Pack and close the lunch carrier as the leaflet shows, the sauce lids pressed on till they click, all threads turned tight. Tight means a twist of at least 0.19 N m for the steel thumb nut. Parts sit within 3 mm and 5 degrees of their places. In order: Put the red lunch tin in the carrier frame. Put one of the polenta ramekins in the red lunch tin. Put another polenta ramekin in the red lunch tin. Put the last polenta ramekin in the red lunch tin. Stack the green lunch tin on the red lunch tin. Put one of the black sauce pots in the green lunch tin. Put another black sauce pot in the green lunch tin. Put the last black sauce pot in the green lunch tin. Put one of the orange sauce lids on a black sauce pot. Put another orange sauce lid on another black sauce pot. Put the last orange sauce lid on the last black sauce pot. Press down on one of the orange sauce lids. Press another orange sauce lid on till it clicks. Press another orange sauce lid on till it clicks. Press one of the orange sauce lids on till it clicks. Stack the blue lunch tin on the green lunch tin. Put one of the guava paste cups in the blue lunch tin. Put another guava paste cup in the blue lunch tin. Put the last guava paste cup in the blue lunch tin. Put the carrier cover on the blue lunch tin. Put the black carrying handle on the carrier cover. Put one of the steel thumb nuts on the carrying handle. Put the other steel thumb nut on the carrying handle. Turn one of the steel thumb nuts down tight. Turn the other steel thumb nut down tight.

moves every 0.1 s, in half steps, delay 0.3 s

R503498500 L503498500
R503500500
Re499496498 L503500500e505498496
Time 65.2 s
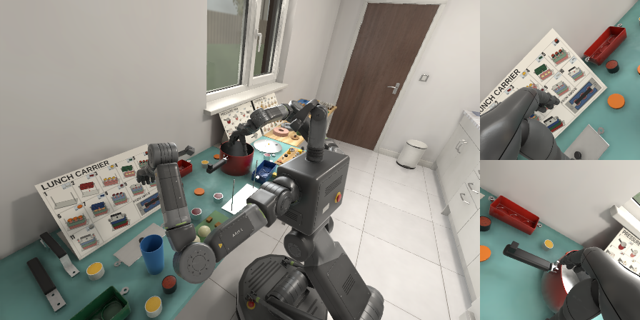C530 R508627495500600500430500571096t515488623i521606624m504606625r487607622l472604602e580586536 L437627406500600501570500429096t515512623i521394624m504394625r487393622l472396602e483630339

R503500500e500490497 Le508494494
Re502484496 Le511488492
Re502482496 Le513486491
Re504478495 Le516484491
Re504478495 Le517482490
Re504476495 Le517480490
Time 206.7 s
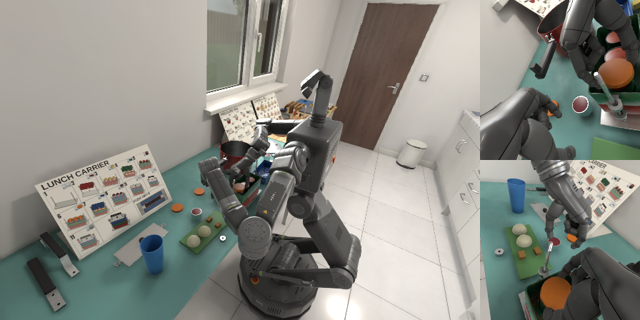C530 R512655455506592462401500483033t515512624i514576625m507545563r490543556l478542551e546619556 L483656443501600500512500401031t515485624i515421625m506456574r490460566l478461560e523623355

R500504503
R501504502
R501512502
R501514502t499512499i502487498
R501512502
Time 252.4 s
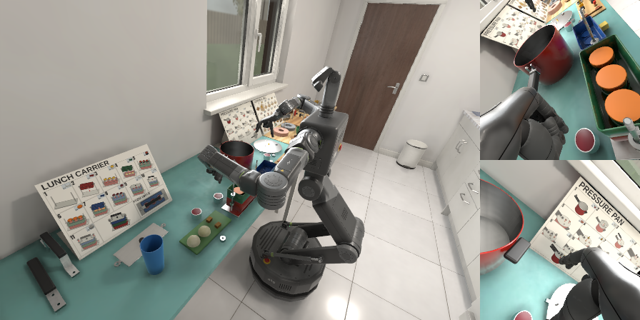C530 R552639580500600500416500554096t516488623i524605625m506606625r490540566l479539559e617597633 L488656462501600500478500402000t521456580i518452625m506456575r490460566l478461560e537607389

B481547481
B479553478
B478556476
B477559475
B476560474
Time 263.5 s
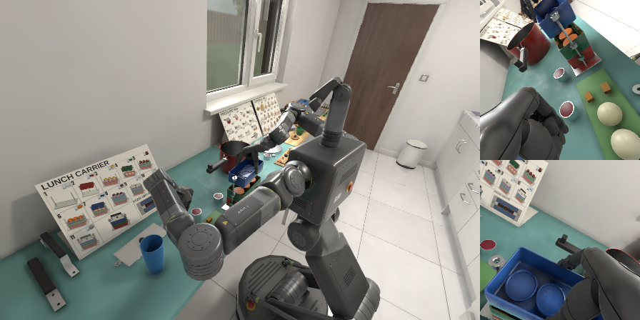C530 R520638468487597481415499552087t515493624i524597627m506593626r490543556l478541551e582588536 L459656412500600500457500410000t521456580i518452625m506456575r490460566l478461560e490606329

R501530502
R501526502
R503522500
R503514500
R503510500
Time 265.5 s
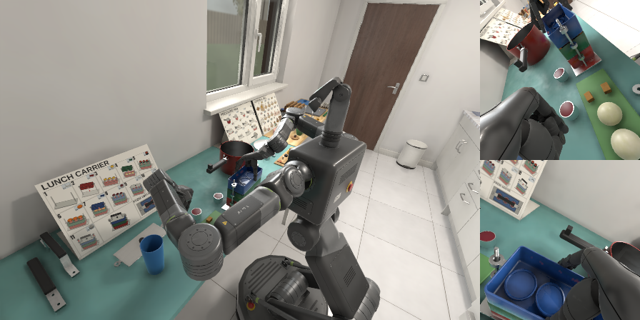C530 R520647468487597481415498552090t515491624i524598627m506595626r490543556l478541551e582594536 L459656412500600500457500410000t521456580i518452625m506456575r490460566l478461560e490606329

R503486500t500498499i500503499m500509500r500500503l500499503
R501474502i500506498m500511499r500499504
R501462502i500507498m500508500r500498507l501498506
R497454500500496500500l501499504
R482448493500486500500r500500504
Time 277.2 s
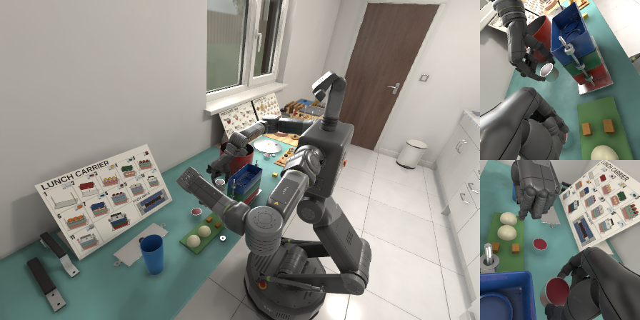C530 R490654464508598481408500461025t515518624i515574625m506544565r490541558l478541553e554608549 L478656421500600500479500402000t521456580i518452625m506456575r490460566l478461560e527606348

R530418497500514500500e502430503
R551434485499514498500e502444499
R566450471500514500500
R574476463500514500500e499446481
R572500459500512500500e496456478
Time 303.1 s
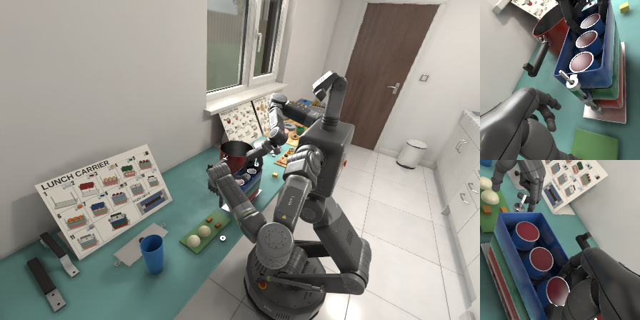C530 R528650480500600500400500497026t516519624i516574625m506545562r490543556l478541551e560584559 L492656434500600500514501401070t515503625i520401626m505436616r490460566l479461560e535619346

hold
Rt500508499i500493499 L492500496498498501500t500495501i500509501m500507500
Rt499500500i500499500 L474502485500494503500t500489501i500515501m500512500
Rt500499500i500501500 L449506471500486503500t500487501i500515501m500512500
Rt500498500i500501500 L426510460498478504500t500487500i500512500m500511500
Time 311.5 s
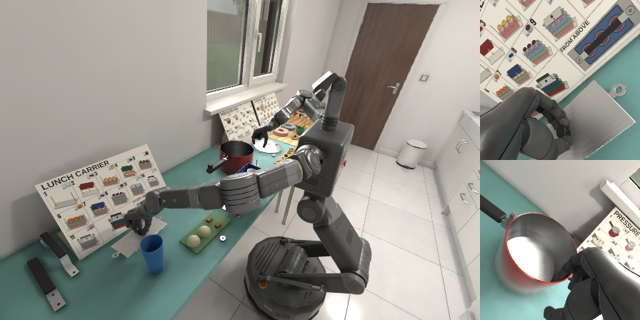C530 R540639538500600500415500553032t515514624i515579626m506543574r490541566l478539559e606582592 L420670394490598482587500451012t516470624i523443625m506442625r490458556l478458551e511587363

B499442500
B500437500
B500435500
Lt501477492m500512494r500499499 B500435500
B499437500
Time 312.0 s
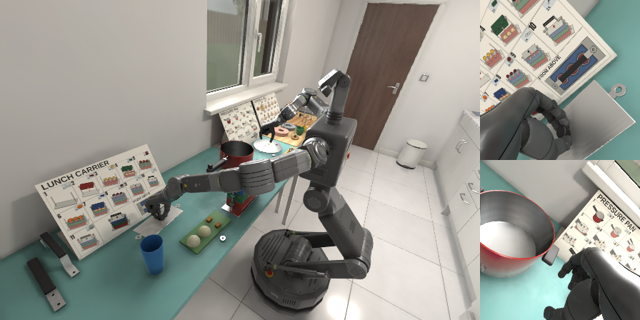C530 R554639560500600500415500553032t515514624i515579626m506543574r490541566l478539559e620582613 L434669415490598482587500451012t516470624i523443625m506442625r490458556l478458551e524587384

B499441500
B500447500
B500455500
B500463500
B500473500
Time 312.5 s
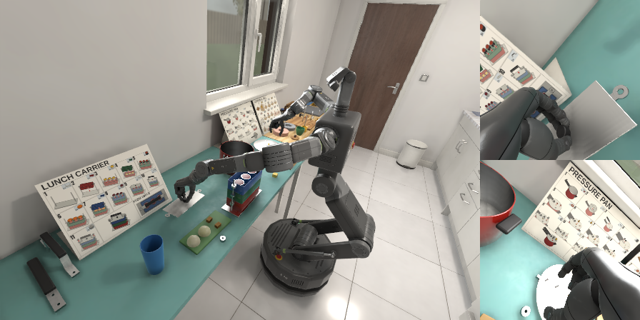C530 R573639589500600500415500553032t515514624i515579626m506543574r490541566l478539559e638582642 L453669445490598481587500451012t515470624i523443625m507441625r490457556l478458551e543587413

B500485500
hold
hold
hold
hold
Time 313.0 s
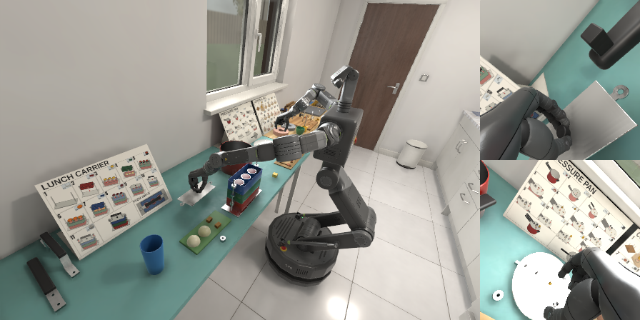C530 R583639605500600499415500553032t515514624i515579626m506543574r490541566l478539559e647582657 L463668460490598481587500451012t515470624i523443625m507441625r490457556l478458551e552587429

hold
hold
hold
hold
L502498499
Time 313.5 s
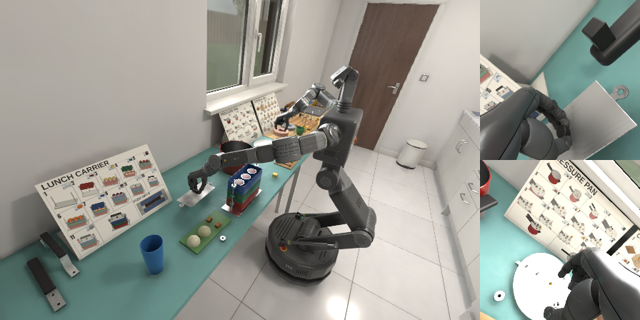C530 R582639604500600500415500553032t515514624i515579626m506543574r490541566l478539559e647582657 L462669459490598482587500451012t515470624i523443625m507441625r490457556l478458551e552587428

hold
L503494500
L508480494
L517464485
L525446477i498510496m499513493
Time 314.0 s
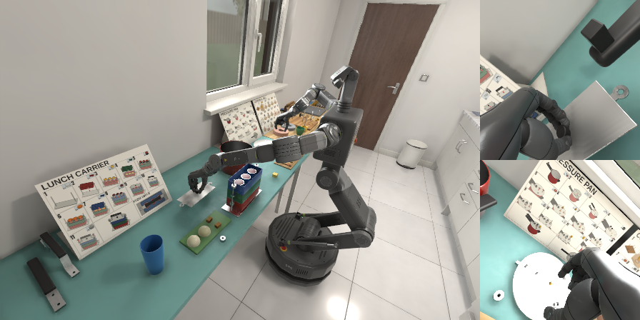C530 R582639604500600500415500553032t515514624i515579626m506543574r490541566l478539559e647582657 L462669459490598482587500451012t515470624i523443625m507441625r490457556l478458551e552587428

L531432472500502500500
L538422474e556612458
L544416475500502500500
L550416480
L556418491
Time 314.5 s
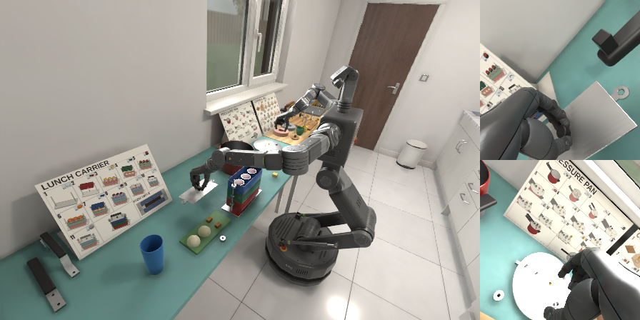C530 R582639604500600500415500553032t515514624i515579626m506543574r490541566l478539559e647582657 L467657454489598482587500451012t515470624i524444625m507442625r490457556l478458551e565604418

L558430504
L560442518499502498500
L569452526
L577456530
L581464529499502498500
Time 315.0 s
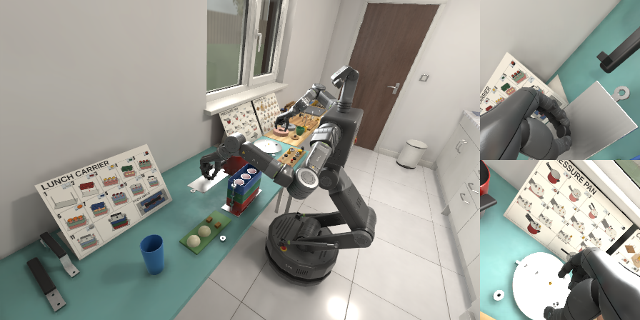C530 R582639604500600500415500553032t515514624i515579626m506543574r490541566l478539559e647582657 L479640451489598482587501450012t515470624i524444625m507442625r490457556l478458551e571617416

L577472527e522522496
L577480530e522520496
L581484535500502500500e520522500
L576492539e517520500
L566502543
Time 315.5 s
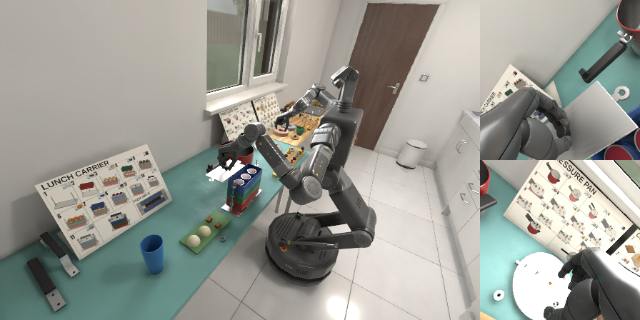C530 R582639604500600500415500553032t515514624i515579626m506543574r490541566l478539559e647582657 L498630458489598482586500449012t515470624i524444625m507442625r490457556l478458551e576625416

L548508539
L531510529
L516508518
hold
hold
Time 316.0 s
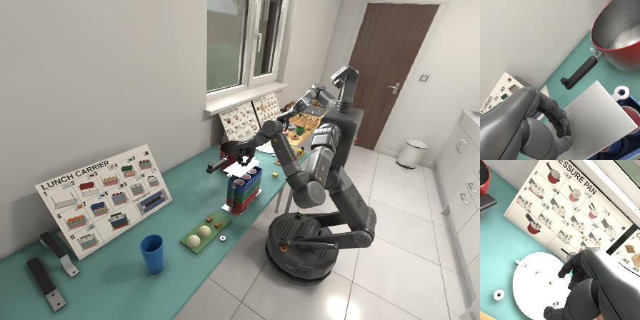C530 R582639604500600500415500553032t515514624i515579626m506543574r490541566l478539559e647582657 L516630468488598482585501448012t515470624i524444625m507442625r490457556l478458551e580630416

Li498509497
L502496503
hold
L501496502502500499500
L503494500507500500500
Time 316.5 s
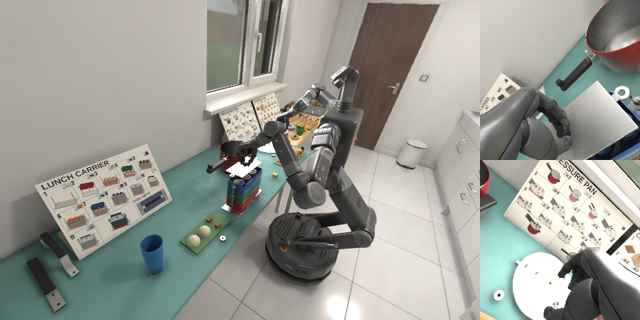C530 R582639604500600500415500553032t515514624i515579626m506543574r490541566l478539559e647582657 L518631469489598482585500448012t515470624i524444625m507442625r490457556l478458551e581630416

L507492500510498500500
L507492500510498500500
L506494501510498500500
hold
hold
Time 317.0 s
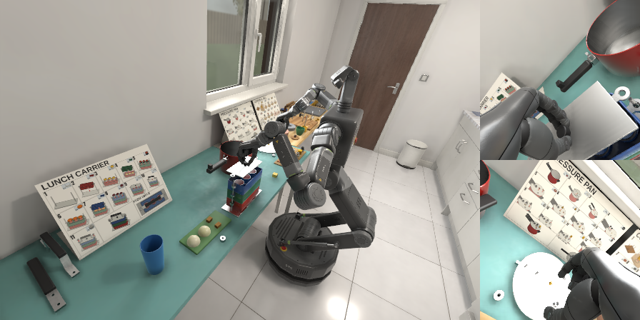C530 R582639604500600500415500553032t515514624i515579626m506543574r490541566l478539559e647582657 L519630469489599487586503449012t515470624i524444625m508441625r490457556l478458551e582633417

L501496502
Lt503477492m498514493
L503496500
L506498498
L509498496
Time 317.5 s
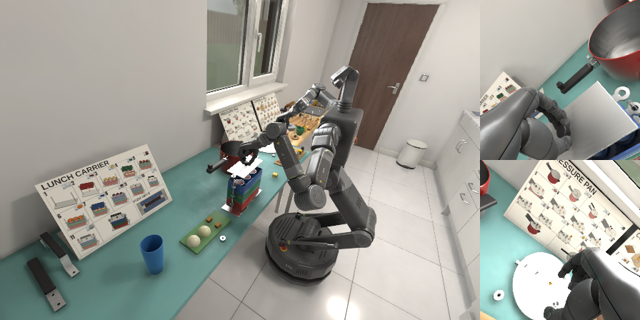C530 R582639604500600500415500553032t515514624i515579626m506543574r490541566l478539559e647582657 L519630469489599491586505449012t515470624i524444625m508441625r490457556l478458551e582634417

L509496496500500503500
L508500497
L507510500
L504516502
L501514502
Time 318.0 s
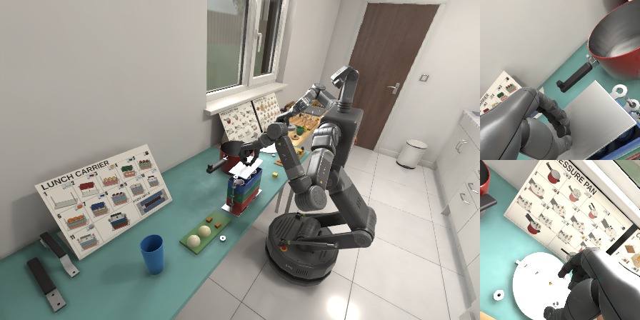C530 R582639604500600500415500553032t515514624i515579626m506543574r490541566l478539559e647582657 L520630468488599491586505449012t516470624i524443625m507442625r490457556l478458551e584636418

L500512503
L500514503
L501516502
L501518502
L501518502
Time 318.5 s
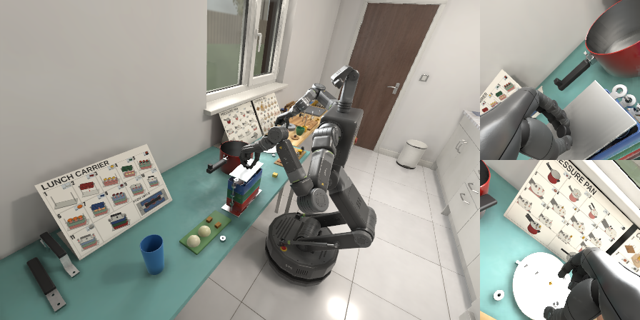C530 R582639604500600500415500553032t515514624i515579626m506543574r490541566l478539559e647582657 L521634468488599491586506449012t516470624i524443625m507442625r490457556l478458551e587639418

L498516501
L497512500t501477491
L499516498
L499518498
hold
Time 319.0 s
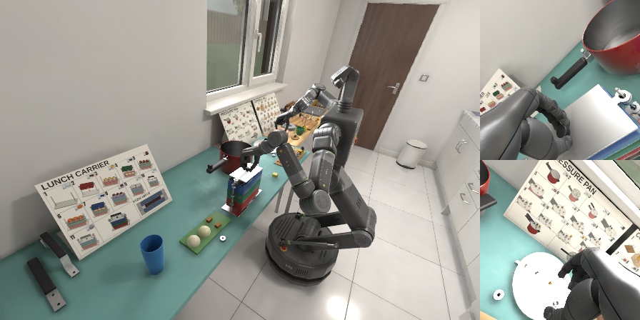C530 R583639604500600500415500553032t515514624i515579626m506543574r490541566l478539559e647582657 L521638468487599490586506449012t516470624i524444625m507442624r490457556l478458551e590641419

Li498510495m499510496
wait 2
L500506500
L501496502500500500500
L501490502
L501484502
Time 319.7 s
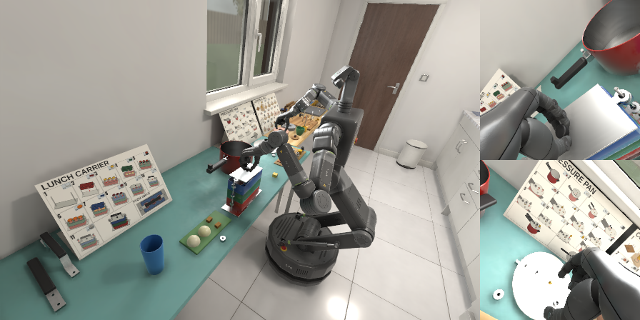C530 R583639604500600500415500553032t515514624i515579626m506543574r490541566l478539559e647582657 L521638468487599490586506449012t515470623i524444624m506442624r490457556l478458551e590642419

L501474502
L501468502m499512494
L500466503498502501500
L500470503
L500474503
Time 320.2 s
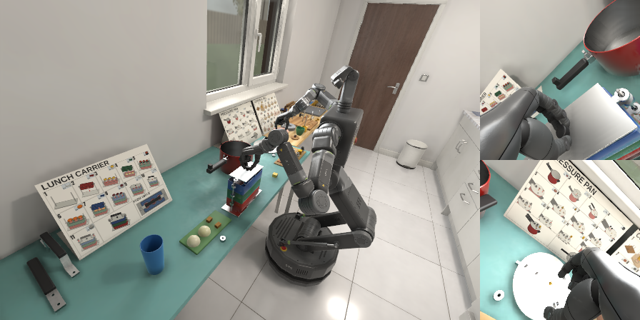C530 R582639604500600500415500553032t515514624i515579626m506543574r490541566l478539559e647582657 L521635468487599491586507449012t515470623i524444624m506441625r490457556l478458551e587639418

L502482503
L498488504
L493494508
L492496509
L492498506
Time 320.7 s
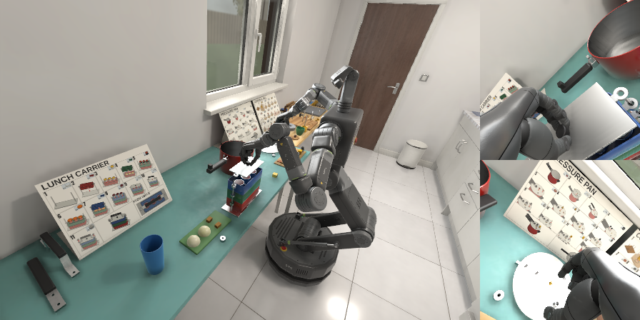C530 R582639604500600500415500553032t515514624i515579626m506543574r490541566l478539559e647582657 L521629468487599490585507448012t515470623i524444624m505441625r490457556l478458551e584636418

hold
hold
L501496504
hold
hold
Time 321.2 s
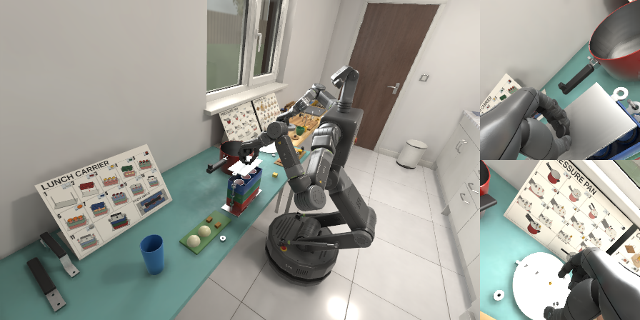C530 R582639604500600500415500553032t515514624i515579626m506543574r490541566l478539559e647582657 L519629469487599490586506449012t515470623i524444624m505441625r490457556l478458551e582635418

L500500500503500498500
L500502497509502496500
L500502497511502494500
L502502499509502496500
hold
